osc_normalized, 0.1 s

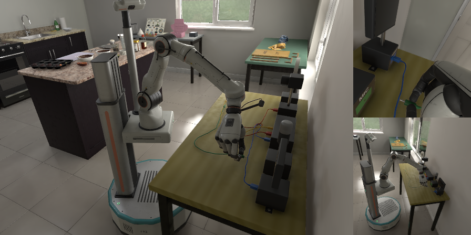R 524 -438 32, 24 -15 -96, -48 -88 1, 0, tips 24 51 154, 26 77 156, 9 64 89, -15 61 79, -31 59 72. Base. Camera 325 -1231 681, -7 87 -49, 100 6 -4

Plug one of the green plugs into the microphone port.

[0.023, 0.035, -0.013, 0.007, 0.009, 0.020, 1.00, 0.000, 0.000, 0.000, 0.000, 0.000, 0.000, 0.000, 0.000, 0.000, 0.000, 0.000, 0.000, 0.000, 0.000, 0.000, 0.000, 0.000, 0.000]
